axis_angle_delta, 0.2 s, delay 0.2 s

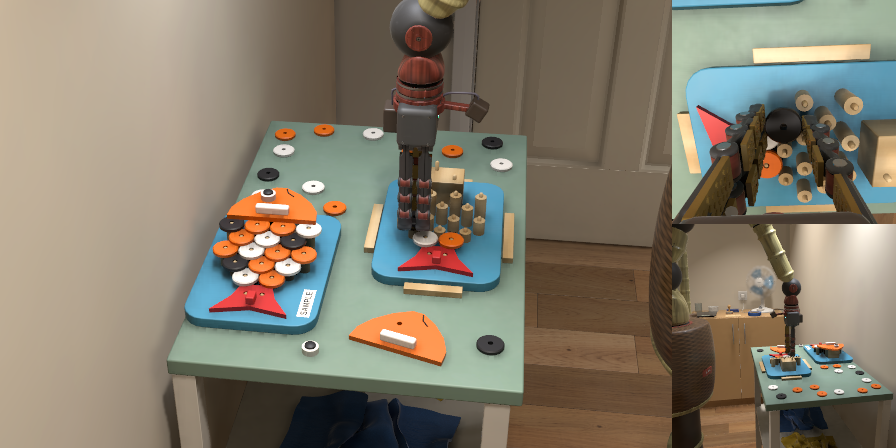R 484 245 844, 0 0 -100, 50 -87 0, 34. Base. Camera -244 1334 1669, 52 -65 -55, -79 -62 -2

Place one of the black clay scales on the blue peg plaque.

position: 0.0 0.1 -1.1; rotation: 0.69 -0.72 -0.07 0.1; gripper: 2.9
base: 0.0 0.0 0.0
